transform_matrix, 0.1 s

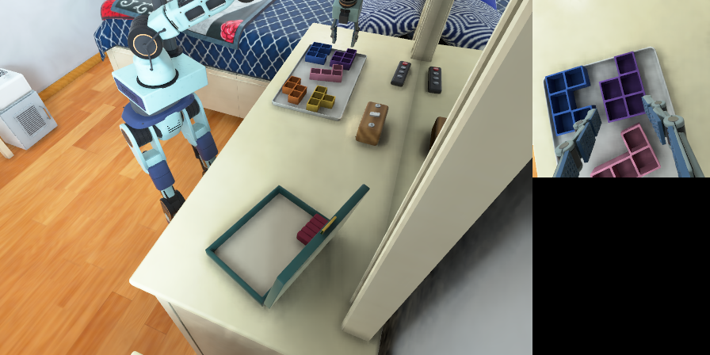R 366 665 127, -14 33 -93, 93 37 0, 64. Base. Camera 1042 -460 765, -46 46 -76, 71 70 -1
matrix: -0.345 0.928 -0.137 0.366 0.867 0.371 0.333 0.665 0.360 -0.004 -0.933 0.127; gripper: 0.064
base: 0.000 0.000 0.000

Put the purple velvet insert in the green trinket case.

matrix: -0.348 0.928 -0.133 0.369 0.864 0.373 0.339 0.672 0.364 0.003 -0.931 0.107; gripper: 0.024
